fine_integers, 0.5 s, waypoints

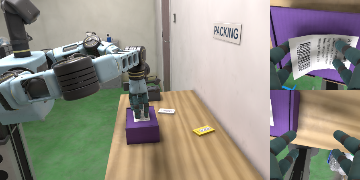R 475 -172 199, 0 0 -100, -1 -100 0, 60, tips 19 -38 131, 19 38 131, -19 39 131, -19 -38 131. L 526 16 109, 3 22 -98, -12 -97 -22, 65, tips 19 40 131, 19 -41 131, -19 -40 131, -19 40 131. Base. Camera 322 -915 548, 18 93 -33, 97 -21 -7
47457,-17189,19883,-31411,88,-13,5994,1872,-3809,13124,1857,3805,13087,-1857,3879,13084,-1857,-3777,13073,52638,1561,10863,-29149,1797,-188,6513,1863,4040,13116,1857,-4093,13055,-1857,-4046,13097,-1857,4037,13117,0,0,0

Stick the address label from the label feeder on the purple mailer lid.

47473,-17132,19875,-31414,84,-90,5958,1871,-3824,13124,1857,3831,13089,-1857,3841,13083,-1857,-3807,13074,52620,1642,10736,-28859,1783,-266,6440,1865,4027,13127,1857,-4043,13148,-1857,-3981,13140,-1857,3993,13161,-48,22,-3
